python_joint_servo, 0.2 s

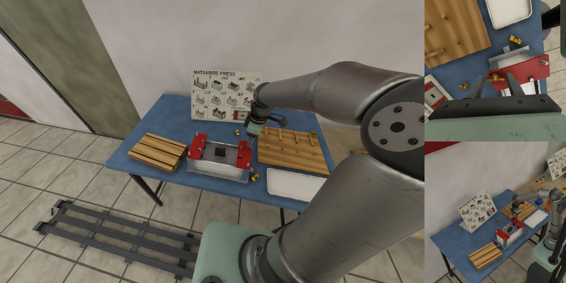R joints 21 10 36 114 -7 58 123, 448 86 975, 0 0 -100, -97 24 0, 51. Torso joints 442. Base. Head 12 50. Camera 8 167 1449, 63 14 -76, 22 -98 0
arm.servo_j([0.363, 0.182, 0.632, 1.995, -0.130, 1.004, 2.149])
arm.gripper.move(0.051)
torso.move(0.442)
base.move(0.000, 0.000, 0.000)
head.move(0.217, 0.865)

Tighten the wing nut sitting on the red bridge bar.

arm.servo_j([0.356, 0.187, 0.634, 1.988, -0.131, 1.008, 2.157])
